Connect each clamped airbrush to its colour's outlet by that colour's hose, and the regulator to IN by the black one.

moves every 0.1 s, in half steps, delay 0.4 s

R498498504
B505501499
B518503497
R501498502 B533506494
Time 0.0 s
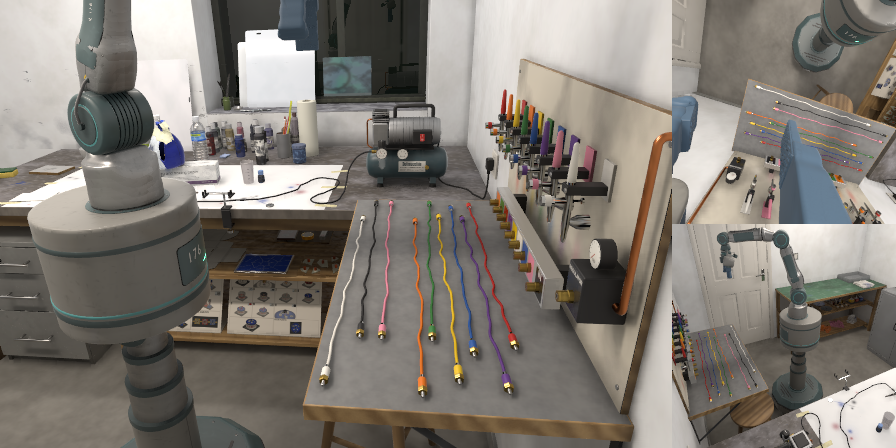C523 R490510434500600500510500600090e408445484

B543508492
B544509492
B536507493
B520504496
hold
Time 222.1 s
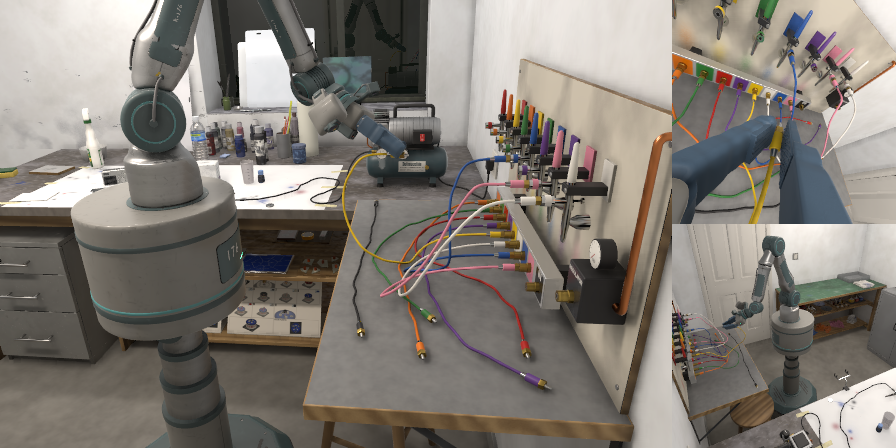C523 R534565501573550453464470412012e442449515

R617496543499482498500
R599500516501486497500
R577500500502492499500
R556498494
R542496494
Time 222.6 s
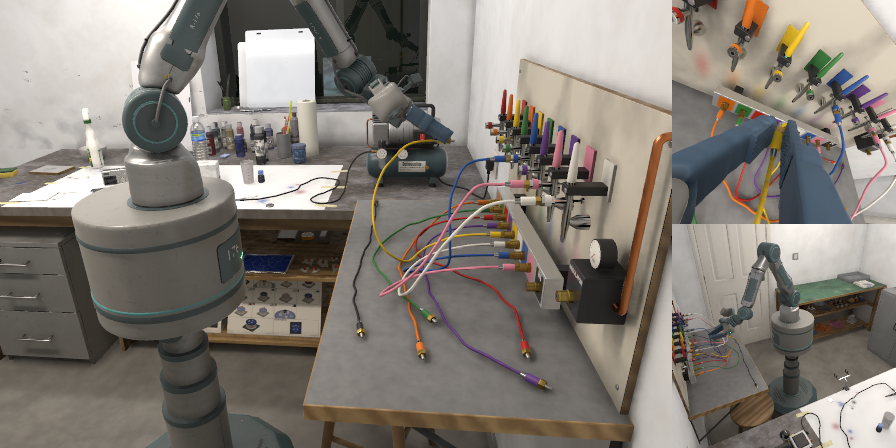C523 R560563519579551465479468408012e454456521

R522498497
R508496497
hold
hold
hold
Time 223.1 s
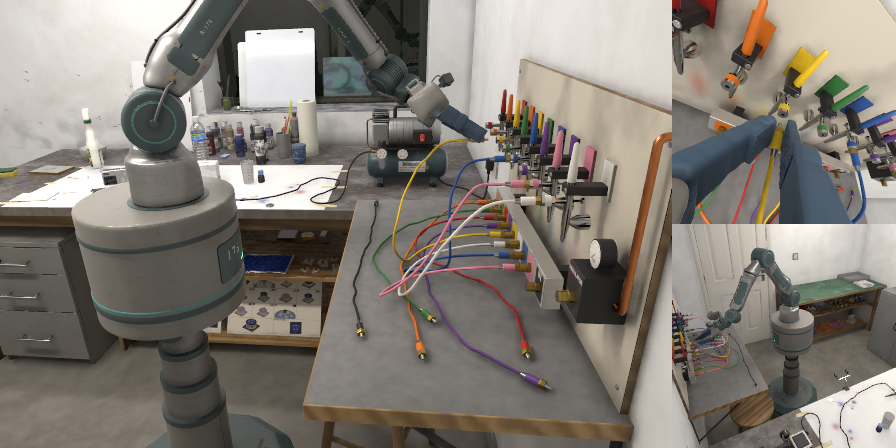C523 R580564521581551470485469406012e464462521

hold
R497498495
hold
R497498495
R496498498
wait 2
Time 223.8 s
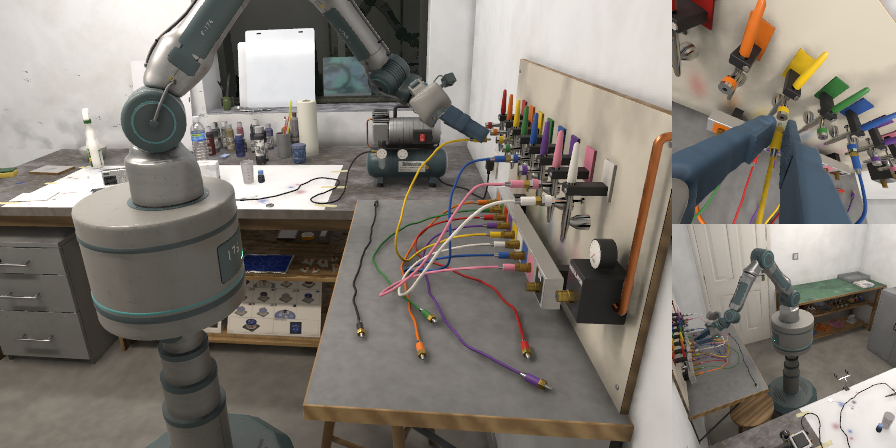C523 R581564521581550470484469406012e464463521

R502496496500498500500
R508498495
R511498495
R509498496
R508496497
R508496497499500498490
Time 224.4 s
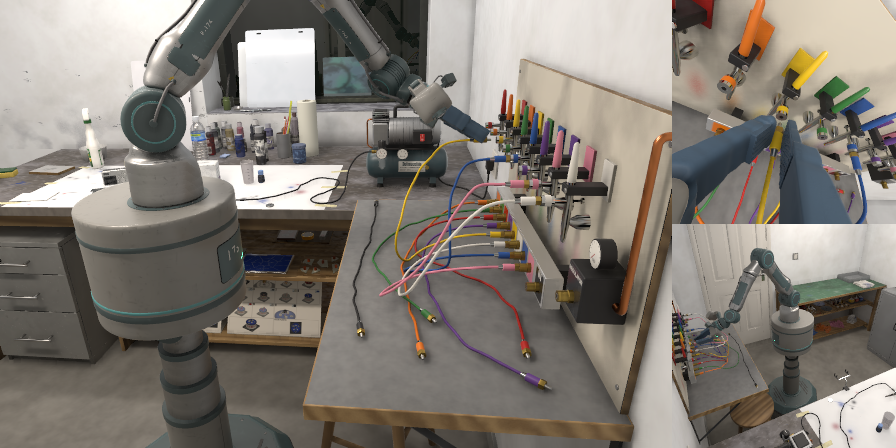C523 R581564520581550470485469406012e464463520

R509496496
R512496497
R518496495502500499500
R520496494
R524496493
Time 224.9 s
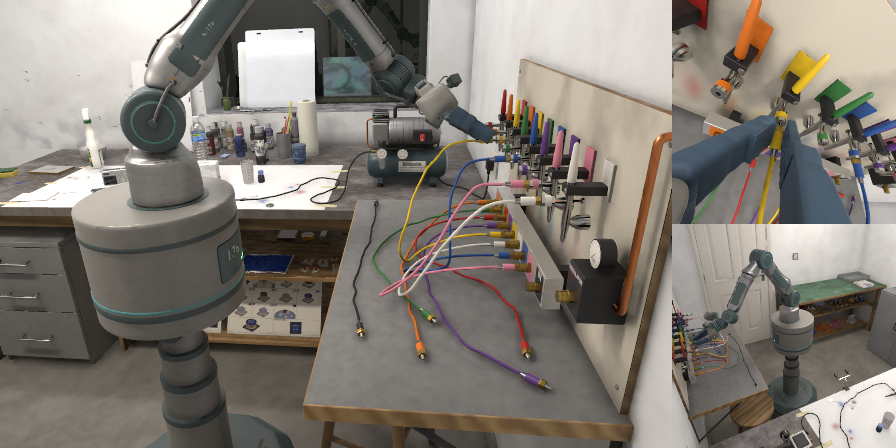C523 R584564520581550470485469406012e466464520

R529496493
R526494492
R529494493
hold
hold
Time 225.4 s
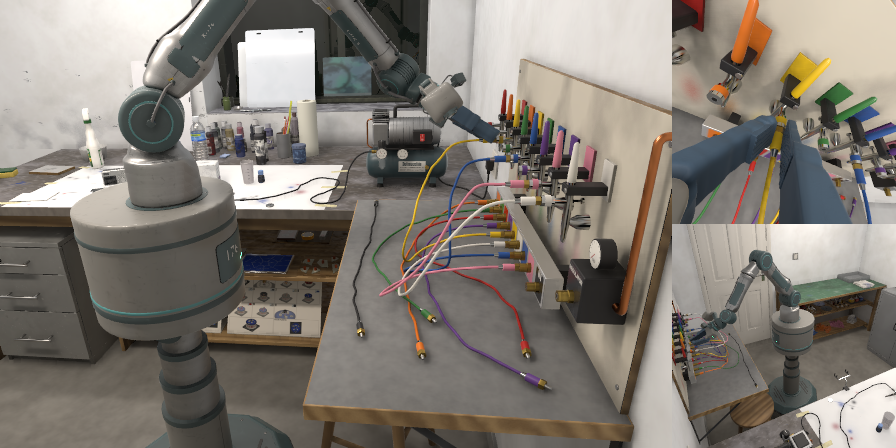C523 R586564520581551471486469406011e468465520

R520496494
R511496495499500496506
R499496496
R493496497
R491496497
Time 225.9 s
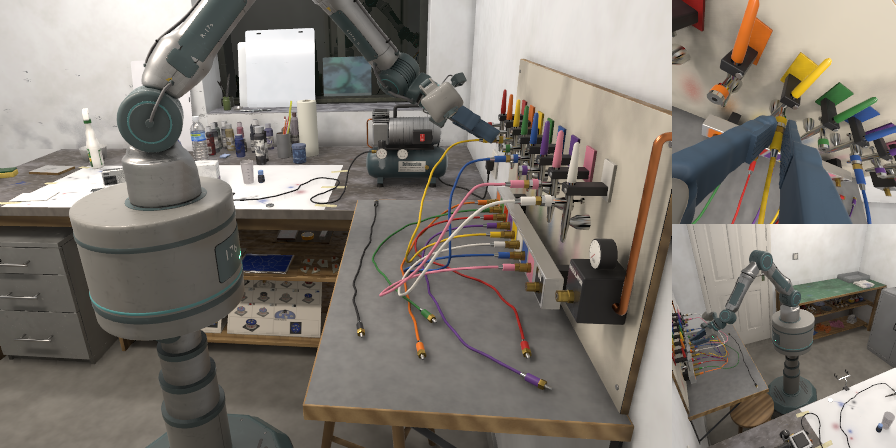C523 R586564520581552471486469406011e468466520

hold
hold
hold
hold
R496496498500500500500
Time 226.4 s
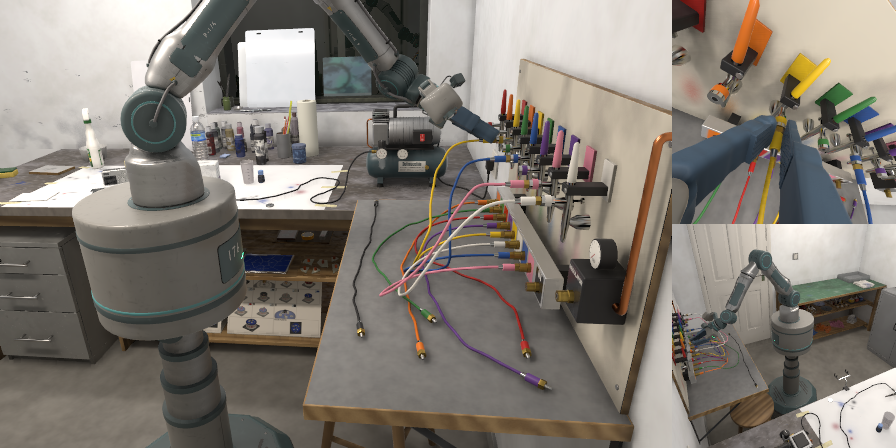C523 R586564520582550471486469406012e467465520

hold
hold
hold
R496496498
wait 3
R496498498500500500510
hold
hold
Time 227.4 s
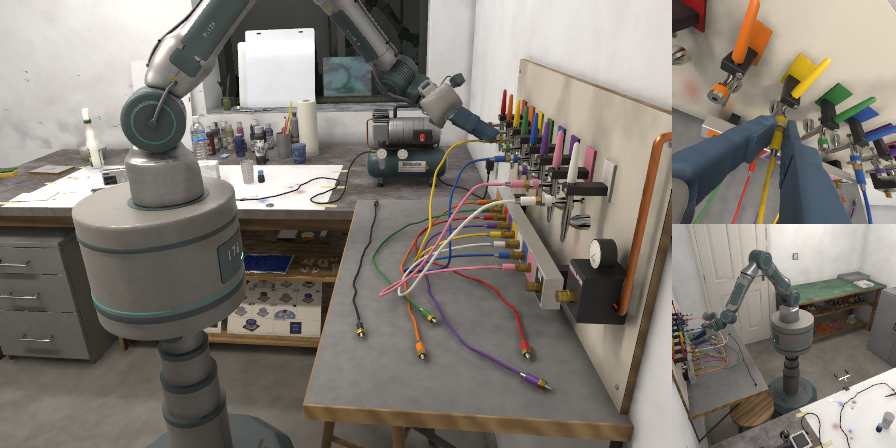C523 R586564520582550471486469406012e467465520

hold
R497496499
R486482497500502500500
R470460491
R446456469502504499500
R427468440503508501497
R418482415503510501497
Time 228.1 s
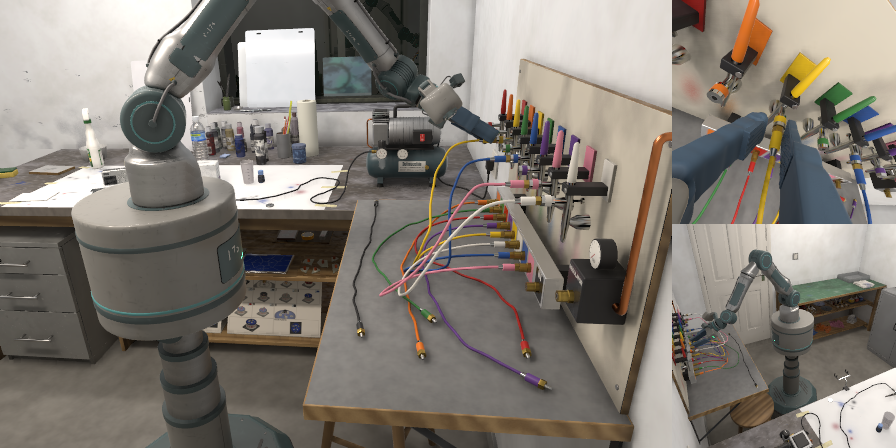C523 R586564519582550471486469406022e467465520

R415486400504512499500
R420492390504512499500
R429498381502514499500
R442508375502514499500
R453512370503514501500
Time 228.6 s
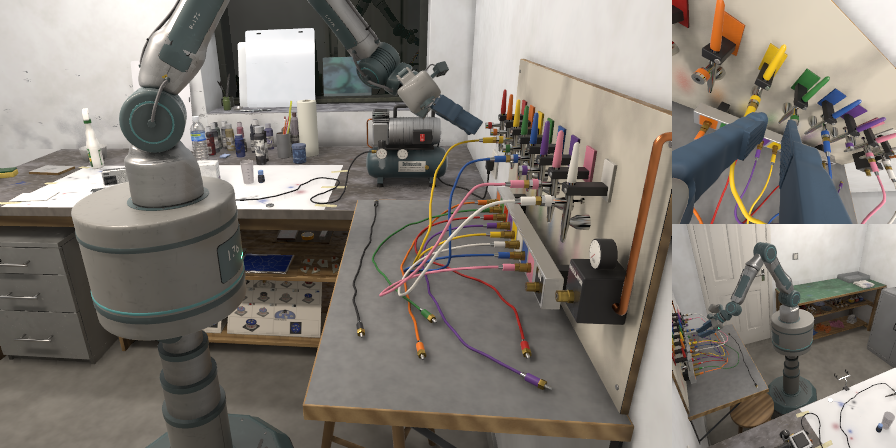C523 R572557509580550468481470406019e455456514

R461514368504514499500
R462514369503514498500
R463516371502512499500
R463516371502512499500
R462514369502514499500
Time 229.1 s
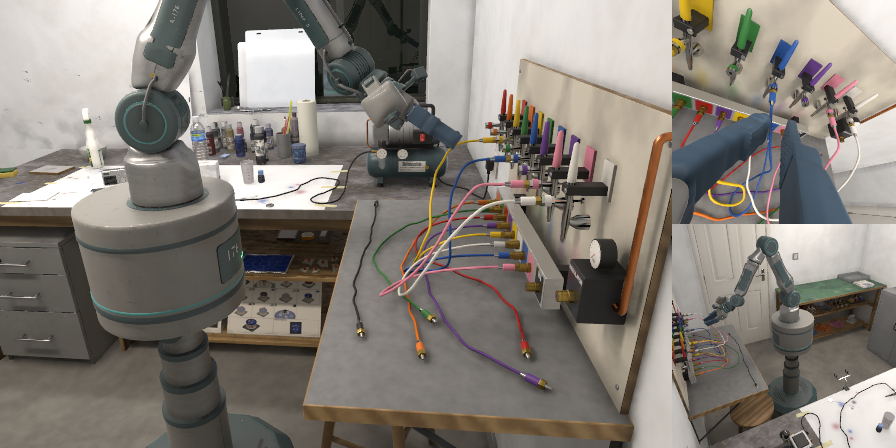C523 R556557479577551461471473408019e446450503

R462514369503514498500
R463514371503514498500
R463514371502514499500
R466516372502514499500
R469518372502514499500
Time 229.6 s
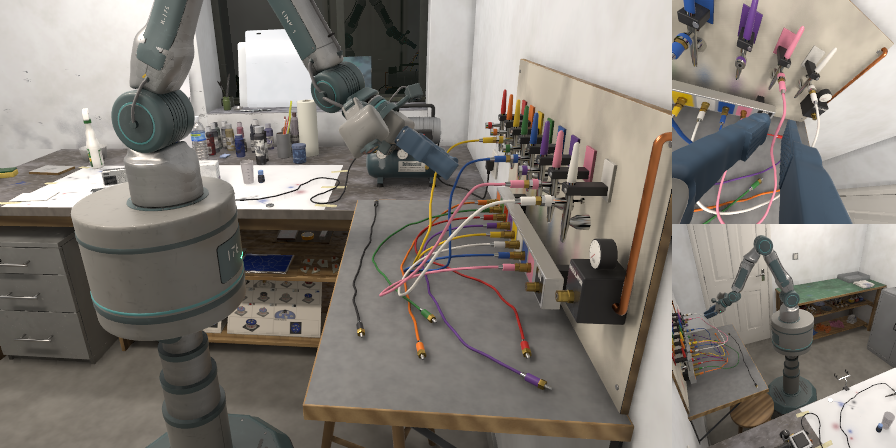C523 R548561448574551456463476410019e446451489

R483534380503514498500
R500554390503516498500
R528580419503516498500
R554596450501516497500
R569604481501514497500
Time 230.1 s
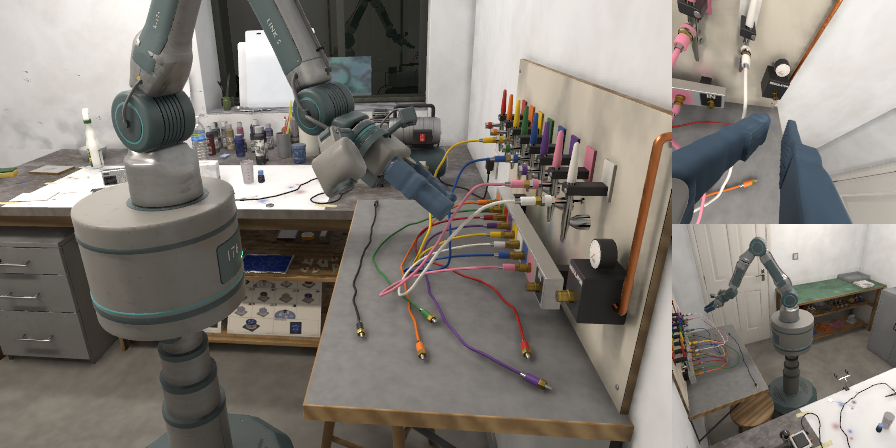C523 R538567411569552449452480415019e447455474

R574604497501512497500
R568596505501510497500
R556586509501508497500
R542574513
R533568514500502500500
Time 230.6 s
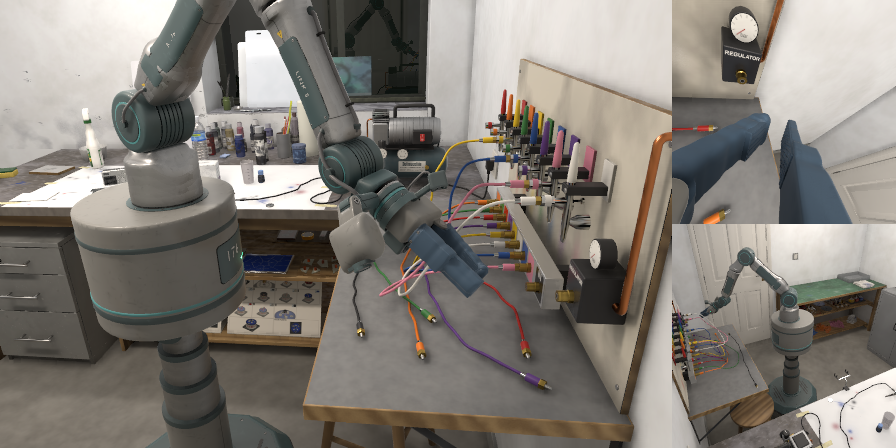C523 R547588391563552442441484421019e464473458

R525560512500502500500
R520552513
R512534511
hold
hold
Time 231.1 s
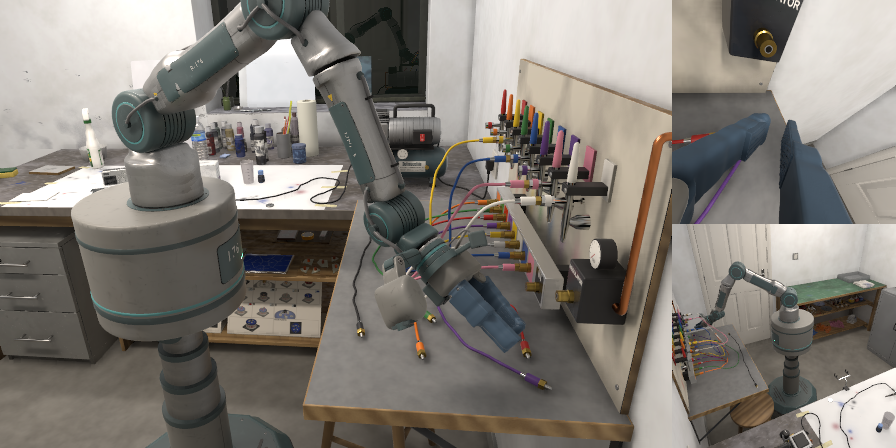C523 R560610392560552439436485425019e480494456

hold
hold
hold
hold
R499496506
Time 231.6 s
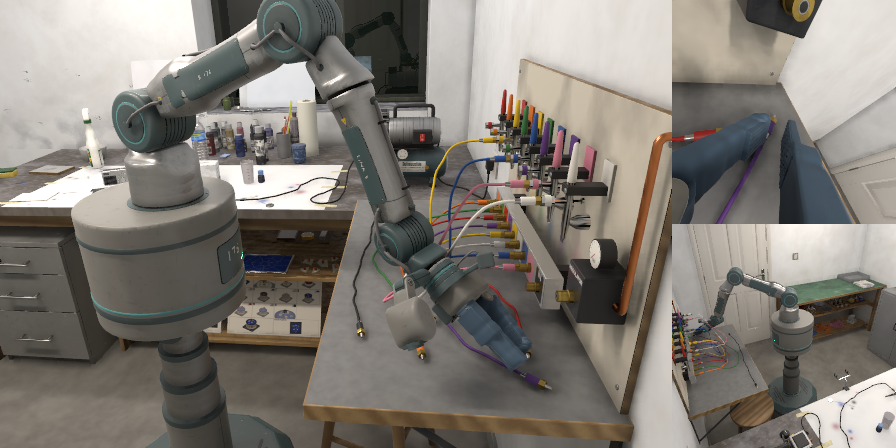C523 R563618394559552439435485425019e484501456

hold
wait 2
R513506491500502500500
R528516481500504500500
R533524481
R526522485500502500500
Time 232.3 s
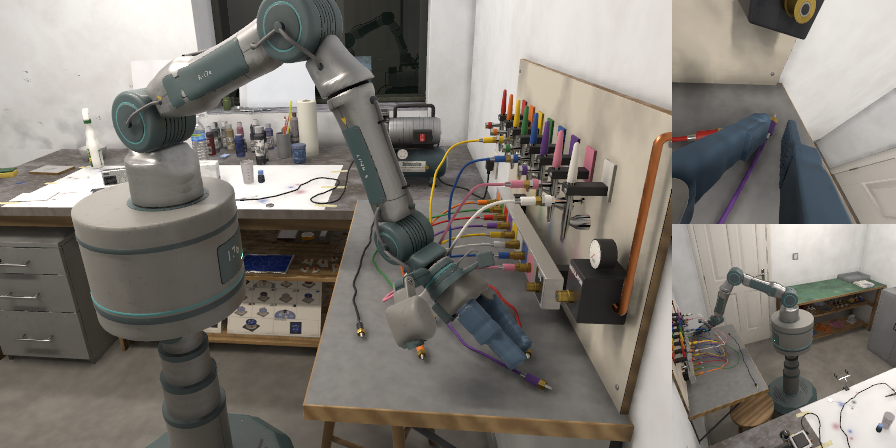C523 R564618394559552439435485425019e484501456

R513520491
R503518498499500498490
R498510501495500503500
R498508504489500509500
hold
